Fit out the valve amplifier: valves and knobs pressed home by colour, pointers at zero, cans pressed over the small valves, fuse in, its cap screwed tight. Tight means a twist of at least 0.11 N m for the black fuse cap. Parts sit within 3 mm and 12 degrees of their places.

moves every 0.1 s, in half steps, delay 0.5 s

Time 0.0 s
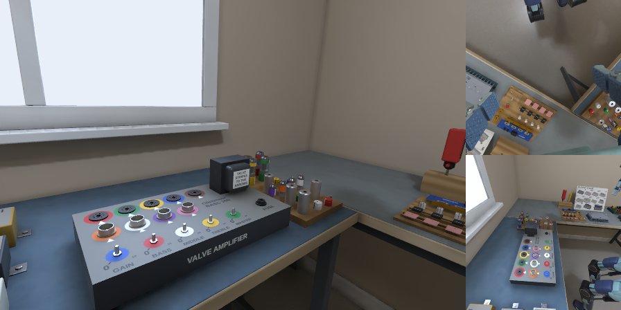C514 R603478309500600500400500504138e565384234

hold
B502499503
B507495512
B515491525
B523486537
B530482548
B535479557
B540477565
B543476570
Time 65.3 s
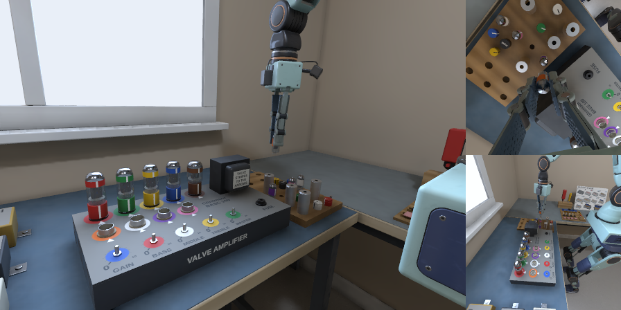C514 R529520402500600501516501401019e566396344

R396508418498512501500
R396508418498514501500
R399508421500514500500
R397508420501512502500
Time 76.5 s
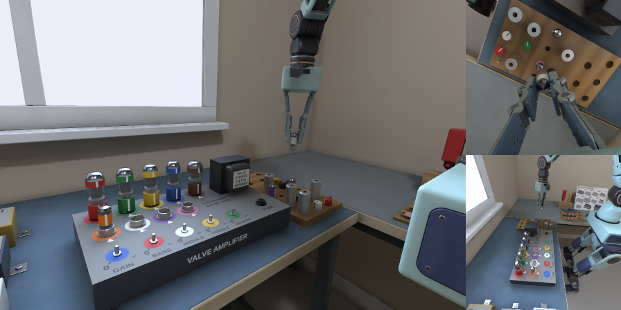C514 R544521414501600501401500516019e559398346

R401500425500510500500
R401500425500510500500
R400500423498510501500
R400500423499510503500
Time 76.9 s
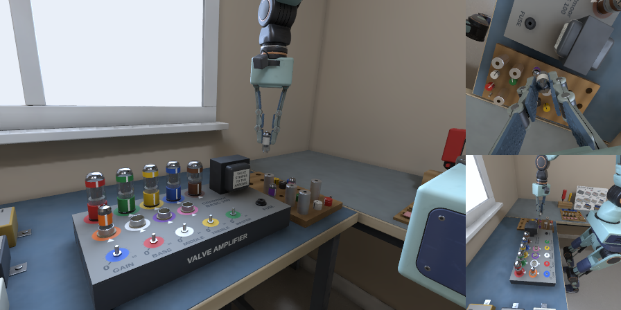C514 R522520398500600500403500522019e553395337

R403500426499508503500
R400504423498508501500
R401512425500508500500
R407532429500508500500
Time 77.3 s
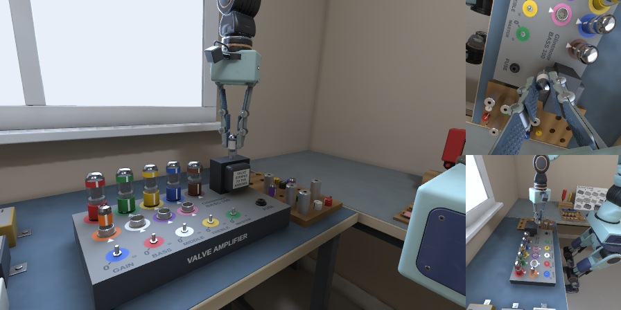C514 R500520381501600501404501529019e545395330

R422556440501506502500
R442572455499504503500
R468574477
R489558494
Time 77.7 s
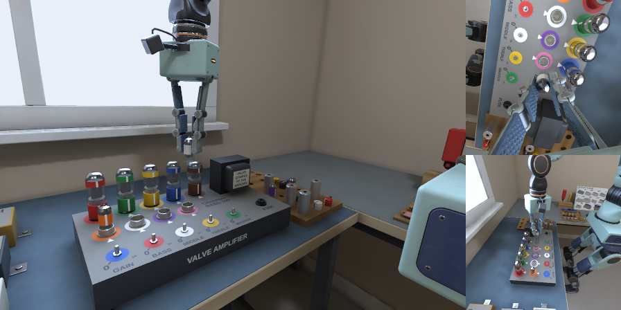C514 R478520365501600500407501536019e536398325

R498536501
R503518501
hold
hold
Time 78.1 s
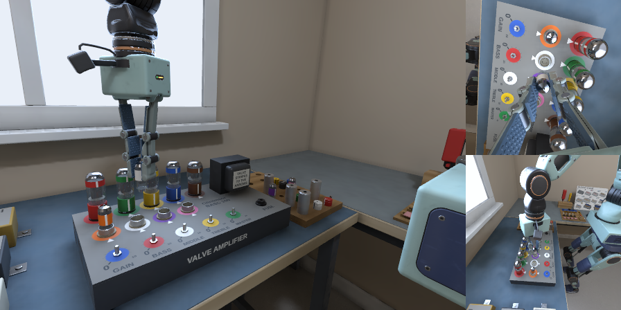C514 R461531352501600500408501540019e522407322

hold
R500500500
R500504500
R503512501
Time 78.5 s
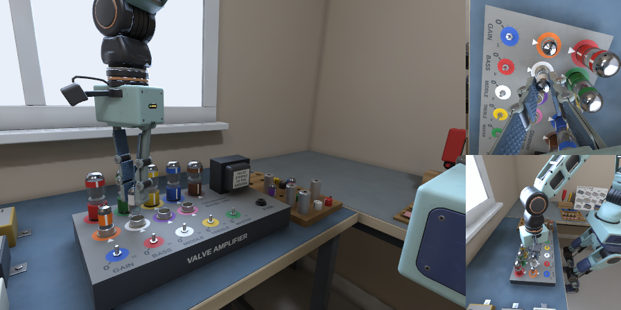C514 R459540351500600500408500540019e518411323

R503516501
R503516501
R500514500
R500512500e497506508
R500510500e499504507
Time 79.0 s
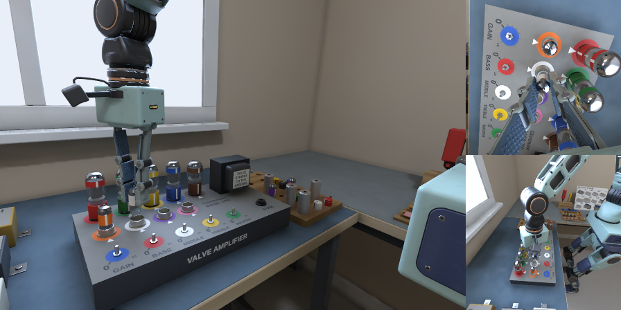C514 R459540351500600500408500540019e518411323

Re499502503
hold
hold
R500510500
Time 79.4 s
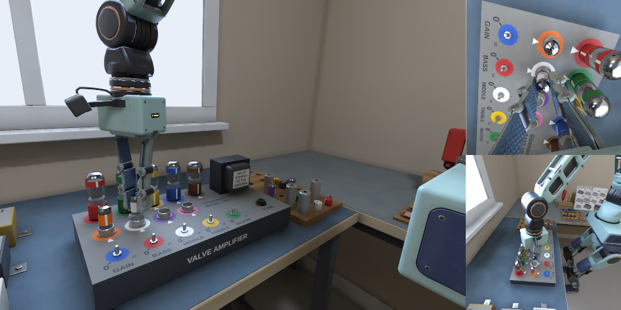C514 R460544351500600500408500540019e516413324

R500520500
R500524500
R500528500
R500528500
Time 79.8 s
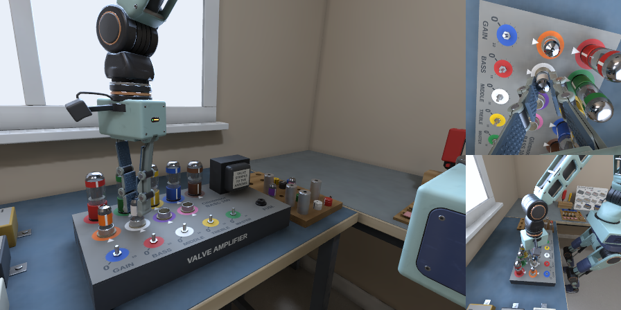C514 R460545351500600500408500540019e516413325

hold
hold
R500512500
R500498500
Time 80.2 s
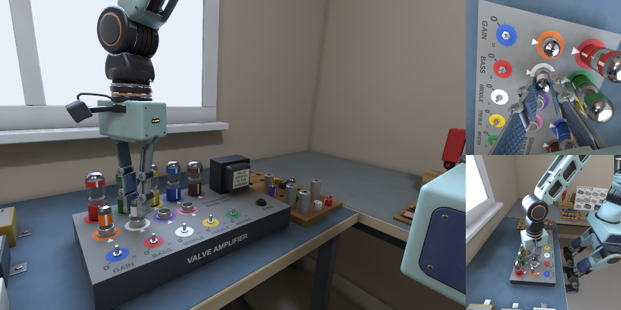C514 R460546351500600500408500540019e516414325

R500496500
hold
hold
R500496500500502500513
hold
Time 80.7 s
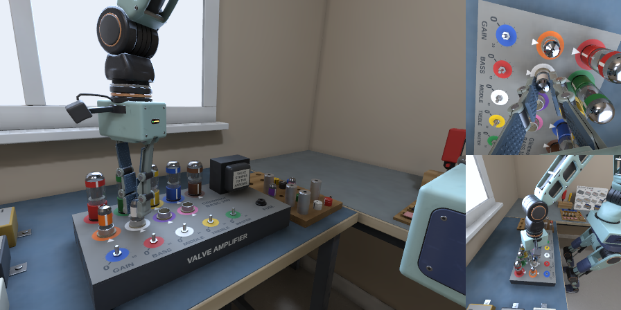C514 R460545351500600500408500540019e516414325

hold
hold
R500490500
R500470500
R500442500
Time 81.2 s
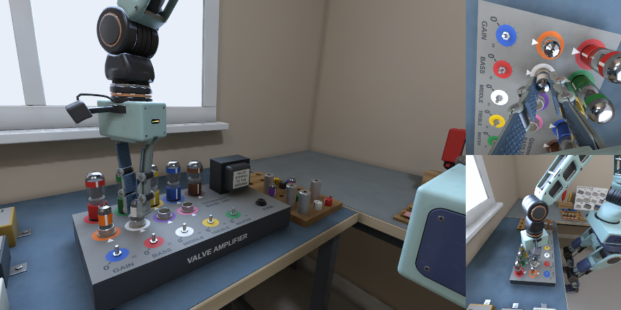C514 R460545351499600500409499540022e516413325

R500412500
R509394507500498500500
R526392520499496498500
R551410539499492498500
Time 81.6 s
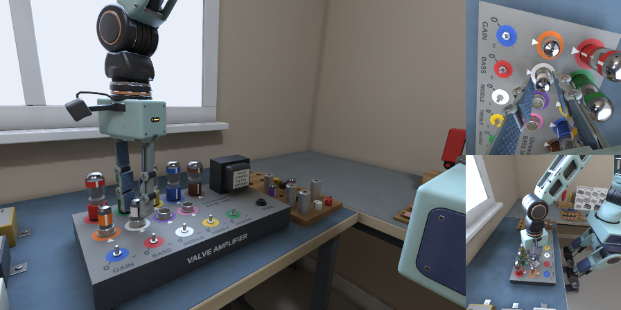C514 R460544351500600500409500541032e517413324

R574442558499486498500
R592472568500482500500
R598492573500480500500
R599504575499478498500
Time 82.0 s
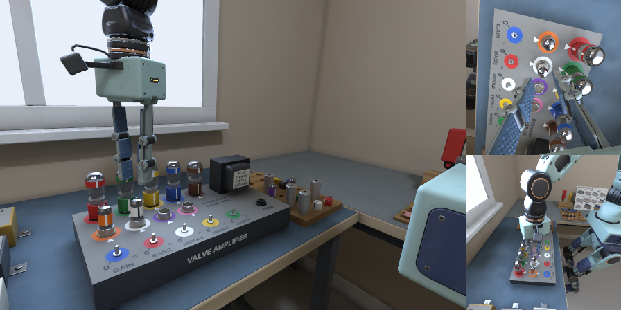C514 R460527351499600500408499540032e525405321

R597510574499478498500
R599510575502480499500
R599508575502480499500
R598510573502478499500
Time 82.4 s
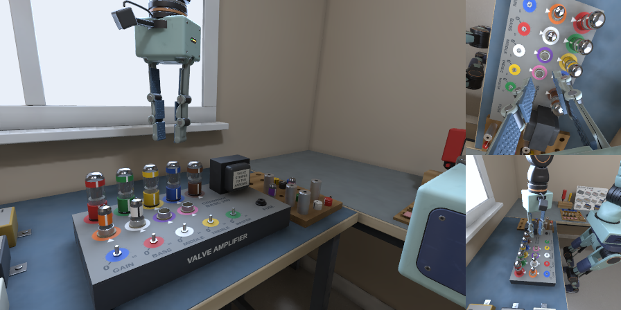C514 R478512365499600500404499529032e542395324

R599516575500478500500
R596524572499480498500
R590540568501480497500
R574564558502484499500
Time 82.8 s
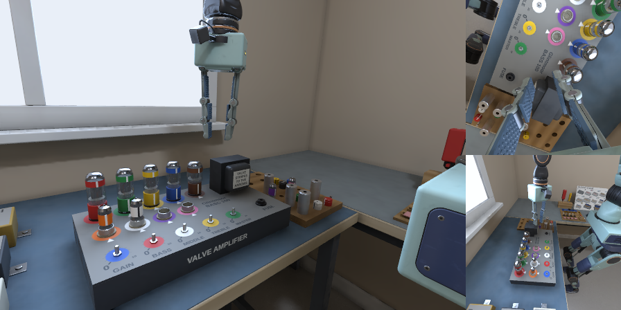C514 R498514379499600500401499516032e548393328

R554590540502490499500
R532598523
R510586509
R502562499
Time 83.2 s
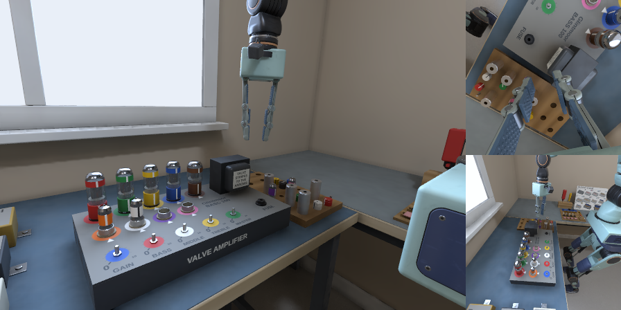C514 R520517395499600499400499500032e554394335

R499534498
R498516501
hold
hold
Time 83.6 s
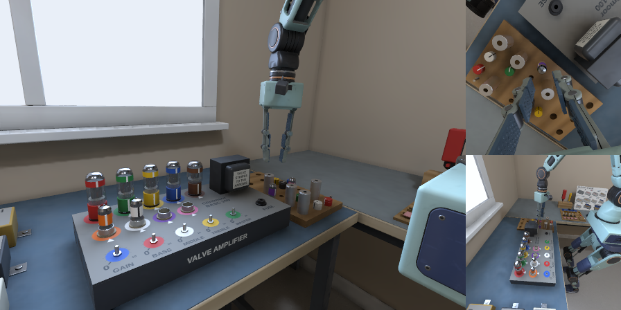C514 R532535404500600499400500491032e553401348

hold
hold
R502522499
R502544499
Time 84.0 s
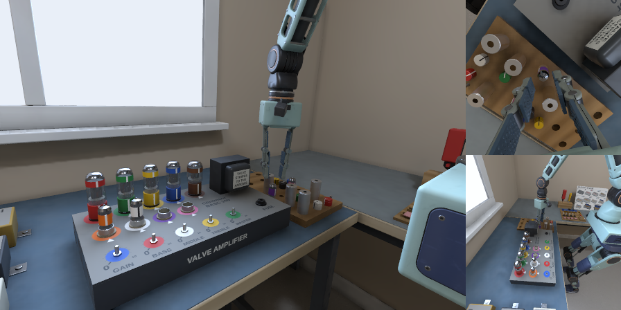C514 R532544404500600500400500491032e551405353

R500550500
R499540503
R500526500
R499516498500500500476
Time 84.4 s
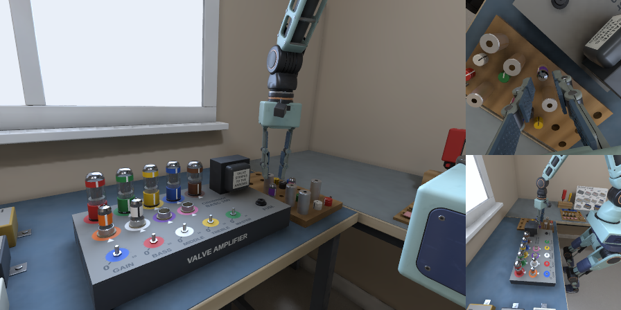C514 R532546404500600500400500491032e550406354

hold
R500502500
hold
hold
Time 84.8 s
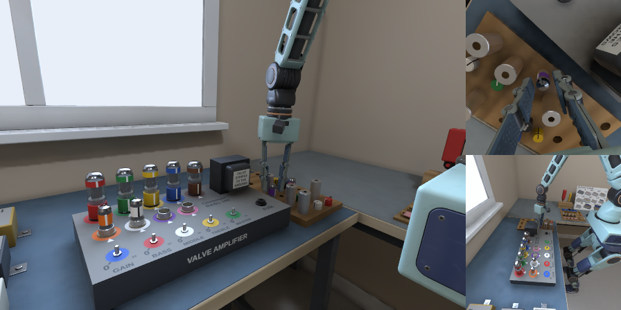C514 R532554404500600500400500491032e548411359

hold
R500496500
R500482500
R500462500
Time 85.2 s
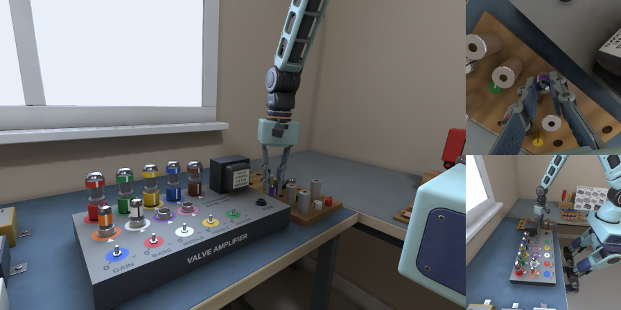C514 R532556404500600500400500491019e548412360

R500432500
R500406500
R493390494
R483386485
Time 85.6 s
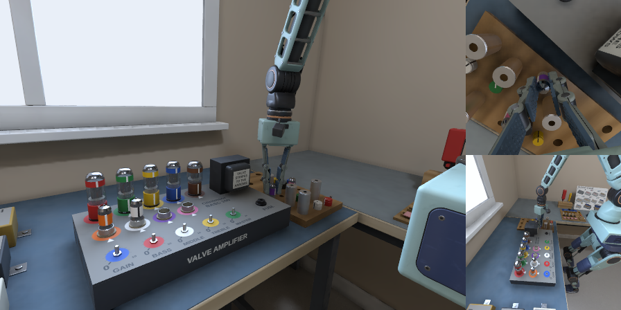C514 R532555404500600500400500491019e548412359

R456402469
R431430449
R412460435
R402480428498498501500
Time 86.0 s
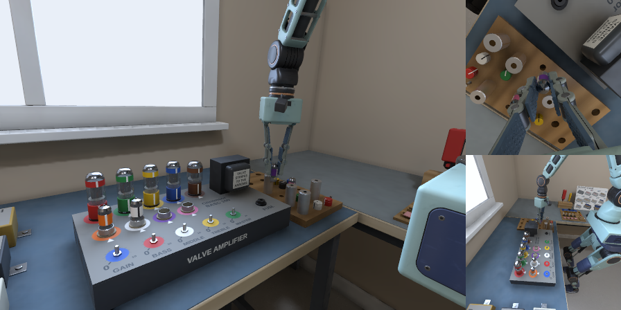C514 R532539404500600501400500491019e552404352

R399496426498498501500
R399502426
R401504425
R402504427
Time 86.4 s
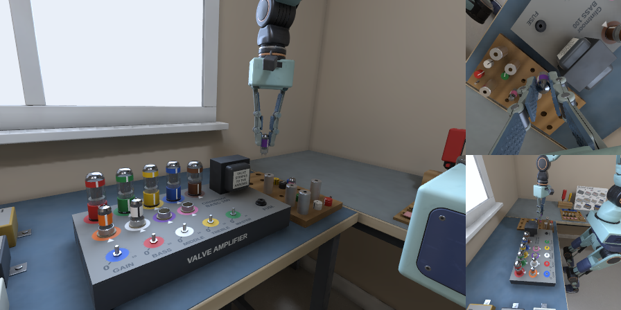C514 R521520396500600501400500491019e554395337

R402512428
R402524428
R414550436500498500500
R431570449
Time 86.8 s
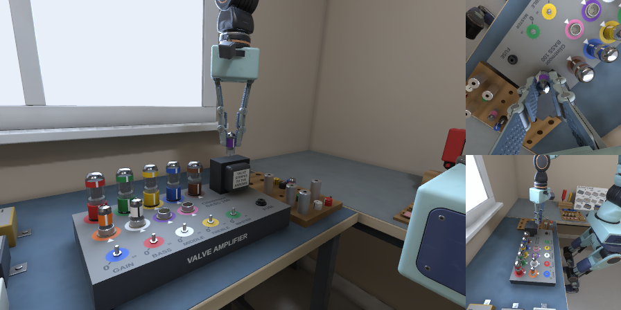C514 R499519380501600500400501491019e548395331

R459574470
R484566487
R497544499
R501524502499500503500
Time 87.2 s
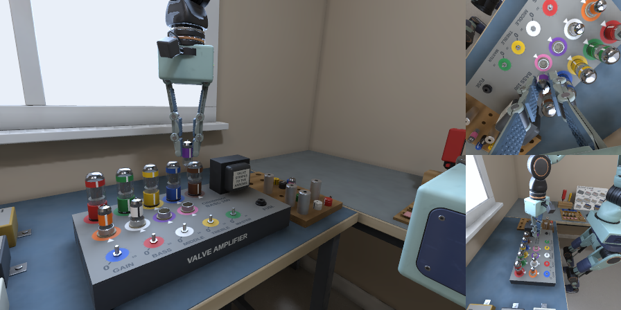C514 R476524363501600500401501490019e533400327

R503510501
R502504499
hold
hold
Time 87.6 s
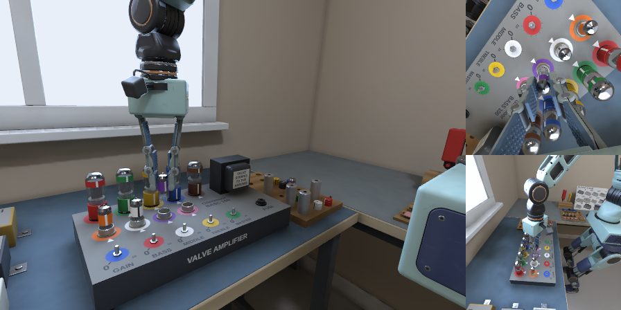C514 R470538359501600500401501490019e524407329

R500508500
R499518498
R499520498
R500516500
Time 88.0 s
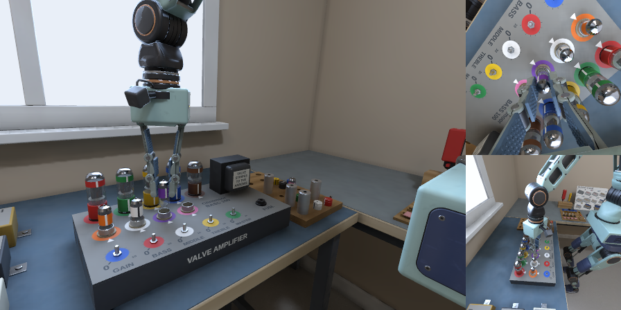C514 R470540359500600500401500490019e524408329

R500514500
R500512500
R500506500
hold
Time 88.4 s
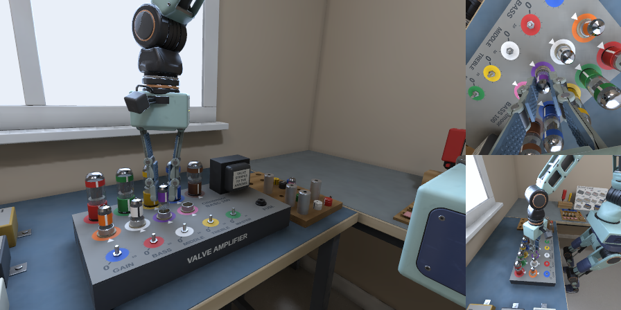C514 R470543359500600500401500490019e523409330

hold
R500510500
R500520500
R500524500
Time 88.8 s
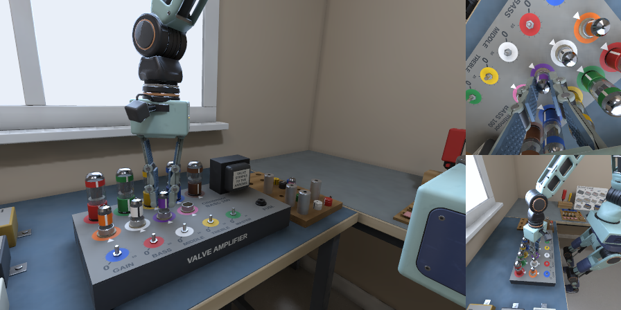C514 R470545359500600500401500490019e522410330

R500530500
hold
R500530500
hold
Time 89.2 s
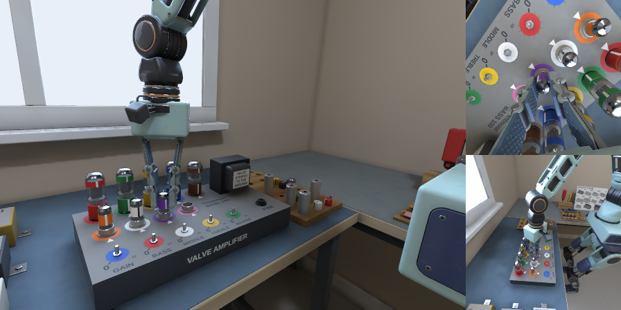C514 R470545359500600500401500489019e521411331

hold
R500512500
R500498500
R500496500
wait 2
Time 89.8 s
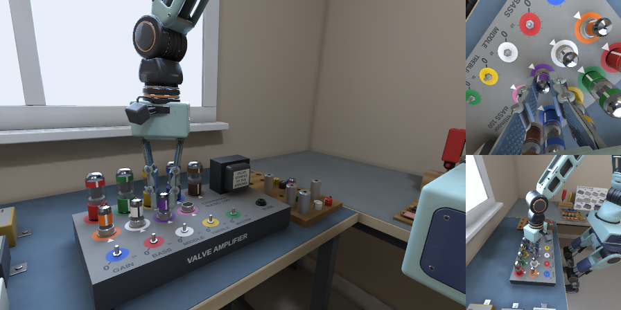C514 R470546359500600500401500489019e521411331

R498494501500500500513
hold
hold
hold
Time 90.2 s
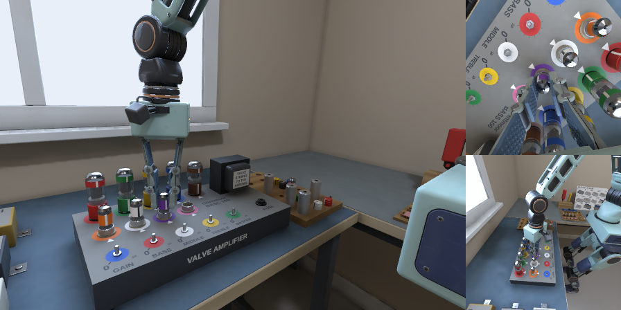C514 R470545359500600500401500489019e522411330

R502492499
R502472499
R502444499
R500416500
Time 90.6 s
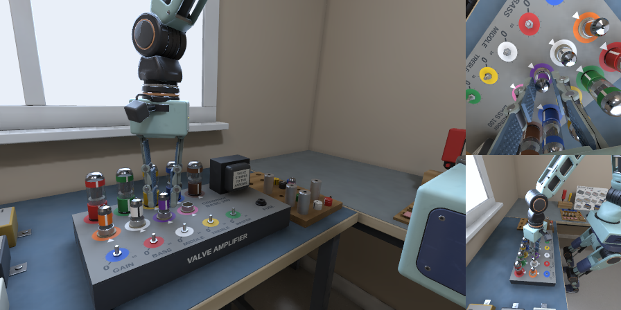C514 R470545359500600500401500489032e522410330

R512402508
R532402523
R557426543499504498500
R579460562499508498500
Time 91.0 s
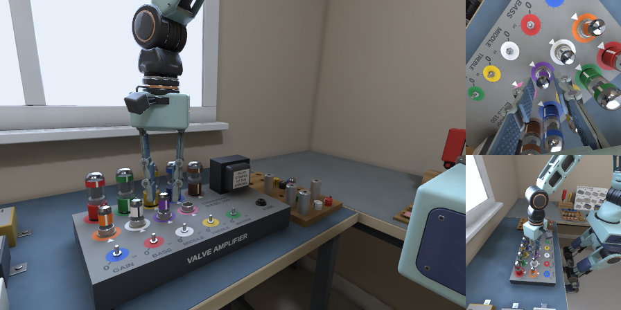C514 R470540359500600500401500490032e523409329

R591490572499510498500
R595510575500512500500
R597520574500512500500
R597522574499512498500
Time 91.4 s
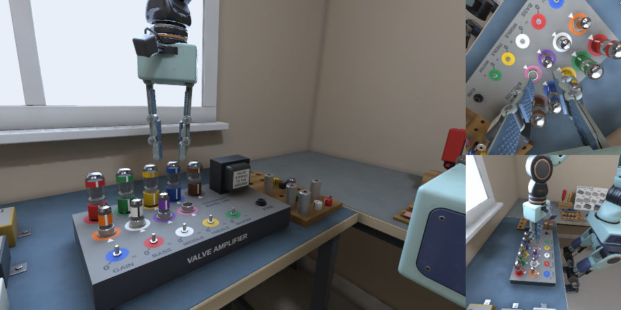C514 R477518363500600501400500491032e537398325

R596522572499512498500
R596522572502512499500
R596522572502510499500
R597522574500510500500
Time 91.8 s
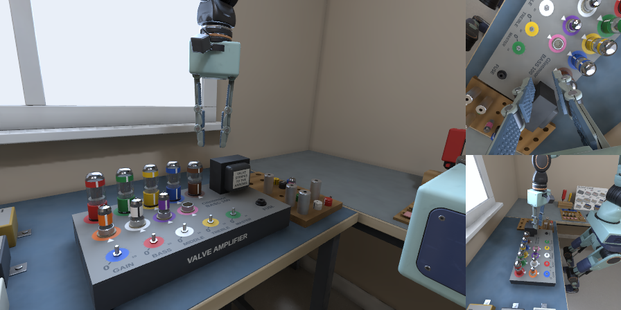C514 R495518377500600500400500498032e544395328

R595524575500512500500
R594524573502512499500
R591532570502510499500
R584548564502508499500
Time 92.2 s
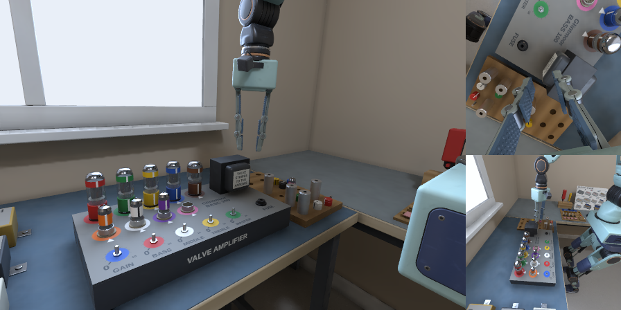C514 R519524395500600500400500508032e551396337

R564560549502506499500e519536559
R540564529
R516550513502502499500
R503534503
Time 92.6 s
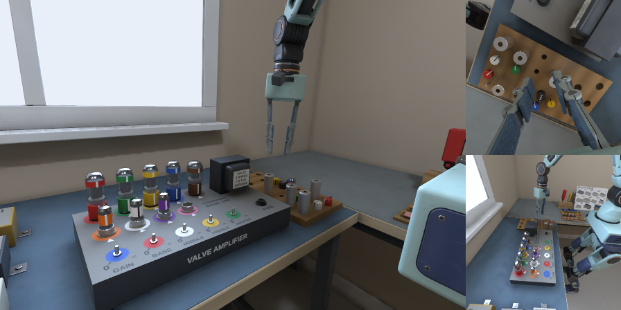C514 R537528409500600500401500515032e554399345

R500516500
hold
R500500500
hold
